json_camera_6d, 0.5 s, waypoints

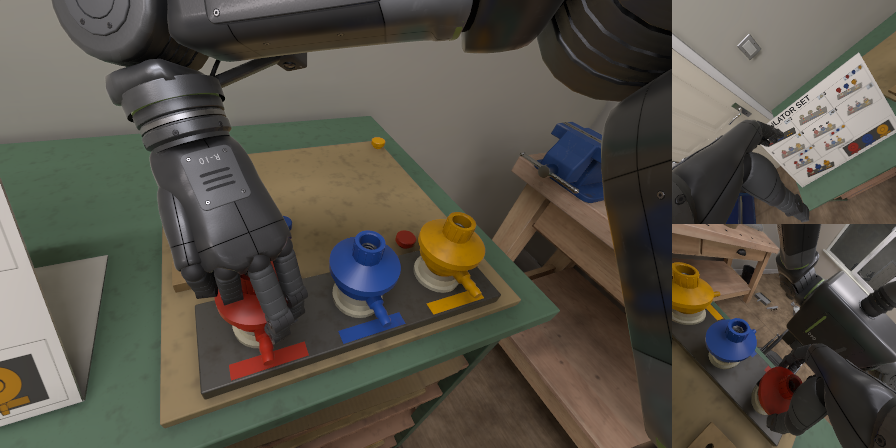R -71 58 294, -7 72 69, 58 60 -55, 66, tips 11 5 124, 25 86 126, 7 88 125, -10 43 56, -22 41 51. L -448 5 -51, -9 73 68, 36 66 -66, 96, tips 15 12 123, 21 -106 124, 4 -106 125, -13 -107 122, -28 -104 102. Base. Head -22 30. Camera 344, 10 -73 -68
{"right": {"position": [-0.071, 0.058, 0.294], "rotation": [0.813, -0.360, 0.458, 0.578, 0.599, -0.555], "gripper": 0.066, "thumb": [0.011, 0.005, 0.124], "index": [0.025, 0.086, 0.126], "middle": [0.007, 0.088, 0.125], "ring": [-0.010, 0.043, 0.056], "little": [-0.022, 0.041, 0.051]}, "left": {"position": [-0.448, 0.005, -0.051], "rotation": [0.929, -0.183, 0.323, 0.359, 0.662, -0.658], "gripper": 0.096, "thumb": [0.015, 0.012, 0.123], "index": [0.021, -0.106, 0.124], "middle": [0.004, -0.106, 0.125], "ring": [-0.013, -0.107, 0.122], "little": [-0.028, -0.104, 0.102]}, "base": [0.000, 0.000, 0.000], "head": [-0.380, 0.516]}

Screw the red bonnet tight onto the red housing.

{"right": {"position": [-0.071, 0.058, 0.293], "rotation": [0.813, -0.360, 0.458, 0.578, 0.598, -0.556], "gripper": 0.052, "thumb": [0.026, 0.041, 0.118], "index": [0.023, 0.073, 0.125], "middle": [0.005, 0.072, 0.122], "ring": [-0.010, 0.043, 0.056], "little": [-0.021, 0.041, 0.052]}, "left": {"position": [-0.448, 0.005, -0.052], "rotation": [0.929, -0.182, 0.323, 0.359, 0.663, -0.657], "gripper": 0.096, "thumb": [0.015, 0.012, 0.123], "index": [0.021, -0.106, 0.124], "middle": [0.004, -0.106, 0.125], "ring": [-0.013, -0.107, 0.122], "little": [-0.028, -0.104, 0.102]}, "base": [0.000, 0.000, 0.000], "head": [-0.377, 0.516]}
